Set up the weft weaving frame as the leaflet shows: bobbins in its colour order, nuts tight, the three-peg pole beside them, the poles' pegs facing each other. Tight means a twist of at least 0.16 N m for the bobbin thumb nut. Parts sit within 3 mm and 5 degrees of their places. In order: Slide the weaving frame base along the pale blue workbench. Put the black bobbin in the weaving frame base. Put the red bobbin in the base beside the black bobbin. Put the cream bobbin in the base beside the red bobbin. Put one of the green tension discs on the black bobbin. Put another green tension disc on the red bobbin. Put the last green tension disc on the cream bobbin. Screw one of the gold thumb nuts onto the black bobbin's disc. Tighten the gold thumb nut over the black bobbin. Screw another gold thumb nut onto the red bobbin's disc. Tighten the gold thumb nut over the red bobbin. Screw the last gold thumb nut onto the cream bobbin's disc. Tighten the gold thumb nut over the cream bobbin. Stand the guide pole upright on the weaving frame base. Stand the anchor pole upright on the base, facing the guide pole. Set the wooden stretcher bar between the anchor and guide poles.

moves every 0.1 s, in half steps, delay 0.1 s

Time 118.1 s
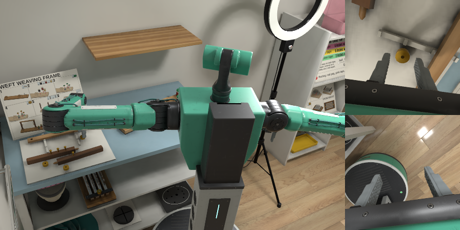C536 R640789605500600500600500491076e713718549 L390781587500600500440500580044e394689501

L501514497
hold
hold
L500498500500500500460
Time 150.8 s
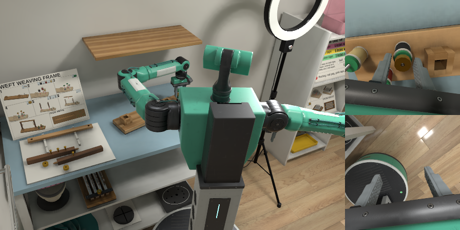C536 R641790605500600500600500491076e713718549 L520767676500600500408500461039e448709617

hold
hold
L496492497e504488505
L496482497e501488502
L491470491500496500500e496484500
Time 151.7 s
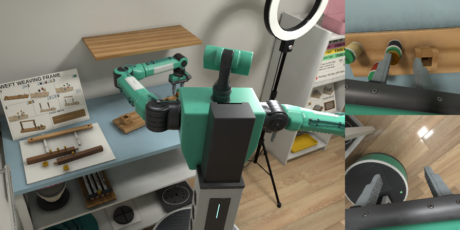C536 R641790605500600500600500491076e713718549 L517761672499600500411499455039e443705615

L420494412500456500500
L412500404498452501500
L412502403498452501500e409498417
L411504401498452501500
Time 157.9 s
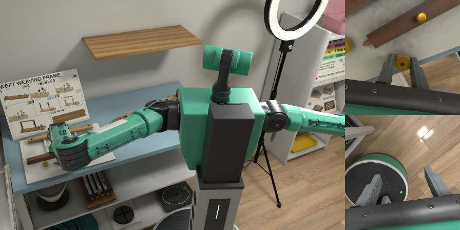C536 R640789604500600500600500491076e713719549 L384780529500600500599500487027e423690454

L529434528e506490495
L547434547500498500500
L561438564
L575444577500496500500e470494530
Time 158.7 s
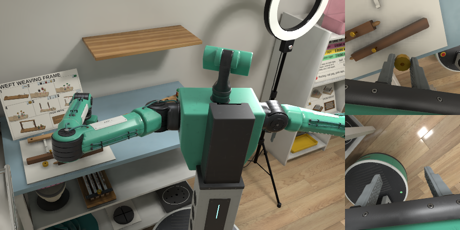C536 R640789604500600500600500491076e713719549 L408755555499600500600501491027e416687461

L584448588e432518594
L584452588501496497500e432522608
L584460588e434524622
L583474591500496500500
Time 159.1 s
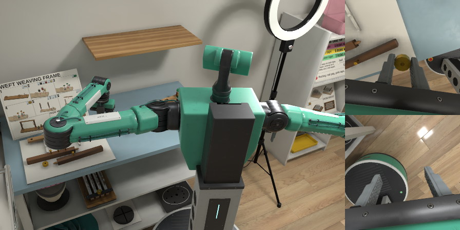C536 R640789605500600500600500491076e713719549 L426745573500600500600500493027e402690481

L582490594500496500500
L581510596500496500500
L582524598502496499500
L580530599502494499500
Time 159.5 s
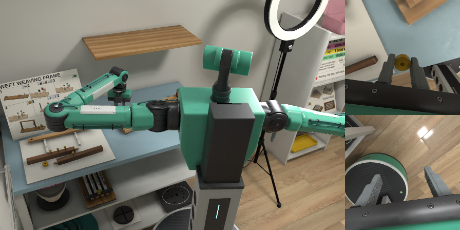C536 R640789605500600500600500491076e713719549 L444744594499600499600501496027e392696513

L580530599502494499500
L580530599502496499500e519538651
L580532599502496499500
L578530598502494499500
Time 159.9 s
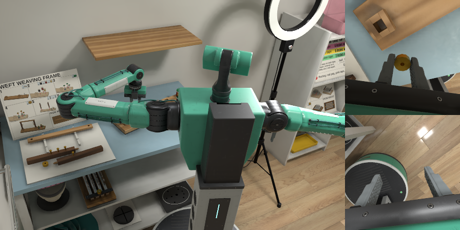C536 R640790605500600500600500491076e713719549 L461751615500600500600500500027e393705547

L578530598500494500500
L577526601500496500500
L576520603502496499500
L573512607502494499500
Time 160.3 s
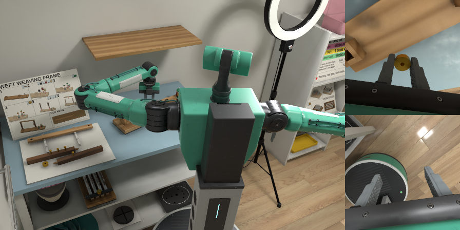C536 R640790605500600500600500491076e713718549 L478758636500600499600500504027e404712576

L571504608502494499500
L569500609503494501500e585500595
L569498609e588494587
L569496611503496501500e594494581
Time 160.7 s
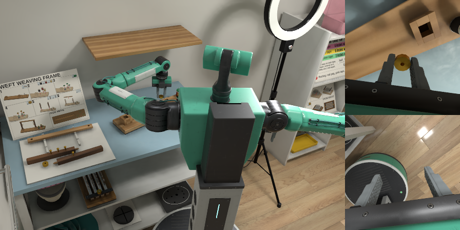C536 R640789605500600500600500491076e713718549 L494759659500600499600500508027e421715597

L567496612502494499500e601494576
L567494612504494498500e607490571
L565496609504494498500e612486564
L555496593503496501500
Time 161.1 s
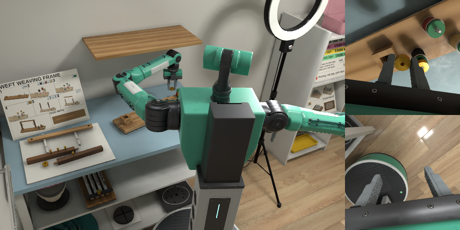C536 R641790605500600500600500491076e713718549 L508759680500600499599500512027e443713614

L543496577503496501500
L528498555
L514496533
L501496515
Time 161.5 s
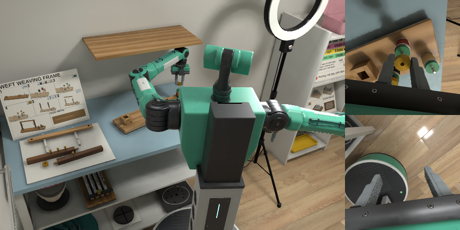C536 R641790605500600500600500491076e713718548 L520759697500600499599500514027e463711622

hold
hold
hold
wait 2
L496498497
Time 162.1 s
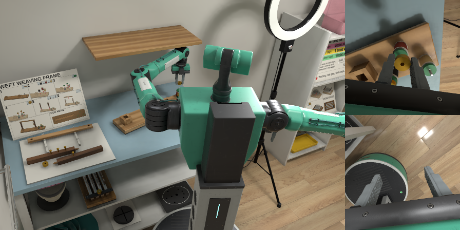C536 R641790605500600500600500491076e713718548 L520759698500600500599500514027e465710623

L496498495
hold
L496496497
hold
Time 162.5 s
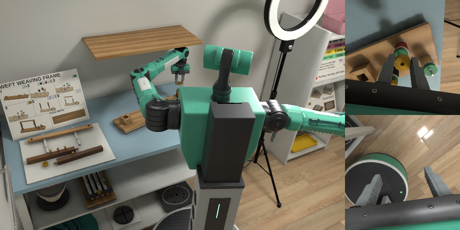C536 R641790605500600500600500491076e713718548 L520759698500600500599500514027e465710623

hold
L498502492
L500506487
L499512485
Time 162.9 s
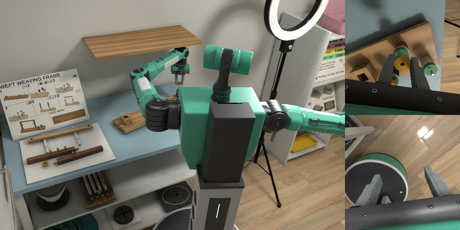C536 R641790605500600500600500491076e713718548 L520759697500600500599500514027e464710623

L500514487
L500514491
L500510496
L498506496
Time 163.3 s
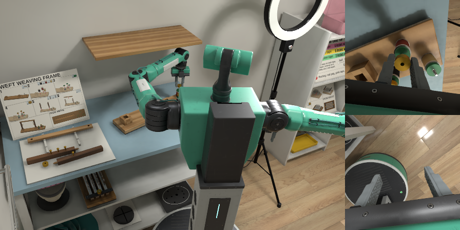C536 R641790605500600500600500491076e713718548 L520762696500600500599500514027e463712622

L498504496
hold
hold
hold
L499502498
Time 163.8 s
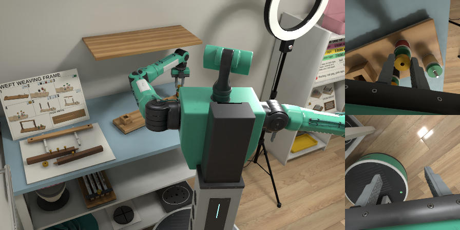C536 R641790605500600500600500491076e713718548 L520763695500600500599500514027e463713622

L499508498
L499512498
L497510499
hold
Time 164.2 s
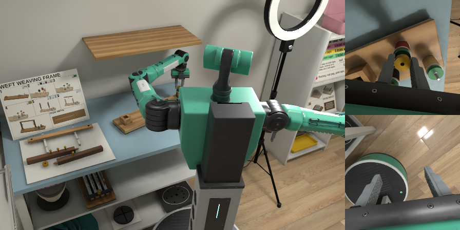C536 R641790605500600500600500491076e713718548 L520765696500600500599500514027e463714622

hold
hold
L496498497500528500500
L496498497500560500500e500492500
L496498497500584500500
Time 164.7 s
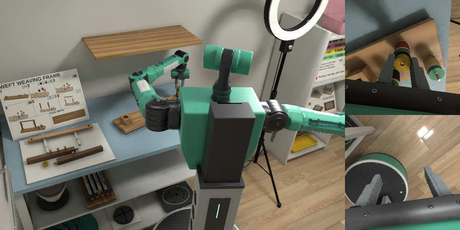C536 R641790605500600500600500491076e713718548 L520766696500600500600500507027e463714622

L496498497500600500500
L496498497502608499500
L496498497502604499500e501492502
L496498497500578500500
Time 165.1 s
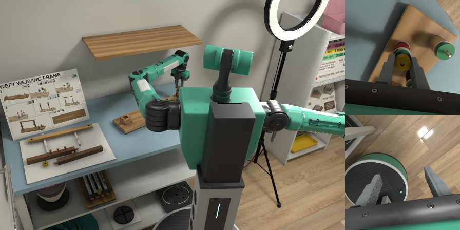C536 R641790605500600500600500491076e713718549 L520766696500600500587500450027e462713622

L496498497500552500500
L496498497501538502500
L496498497501536502500
L496498497500536500500
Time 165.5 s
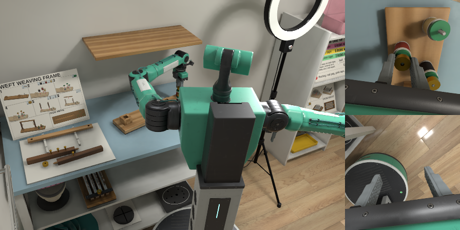C536 R641790605500600500600500491076e713718548 L520766696500600500550500413027e462712622

L496498497500540500500
L495498498502564499500e501494502
L495500498502592499500
L495500498503606501500
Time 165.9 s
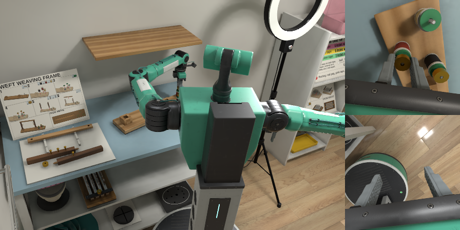C536 R641790605500600500600500491076e713718549 L520766695500600500522500402027e462712622

L496500500501608502500e505490502
L496500500503608501500
L496500500503604501500
L496498500503580501500
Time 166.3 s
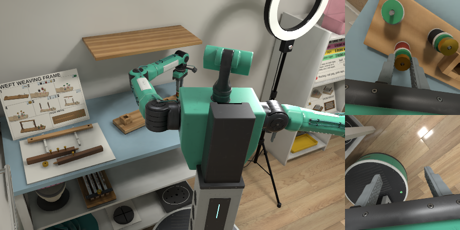C536 R641790604500600500600500491076e713718549 L520766695500600499448500414027e462710622

L496498500502552499500
L496498500502538499500
L496498500502536499500
L496498500502536499500
